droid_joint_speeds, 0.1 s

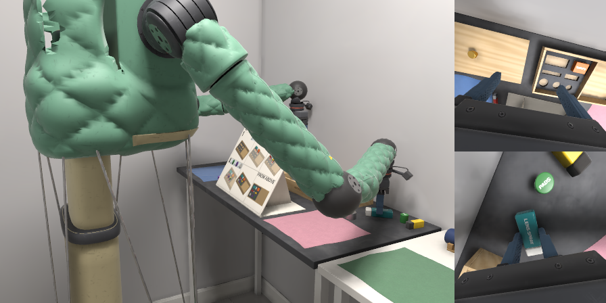R joints 36 21 -43 80 37 -95 77, 829 -154 27, 0 -1 -100, -68 -73 0, 33. L joints 44 42 -43 90 57 -100 31, 832 365 203, 0 0 -100, 0 -100 0, 110. Torso joints 928. Base. Camera -241 -1148 537, 42 88 -21, 90 -43 -1

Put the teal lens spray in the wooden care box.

[0.01, 0.01, 0.01, 0.03, 0.01, -0.04, 0.01, 1.00, -0.02, 0.03, 0.02, 0.07, 0.02, -0.02, 0.03, 0.00, 0.001, 0.000, 0.000, 0.00]
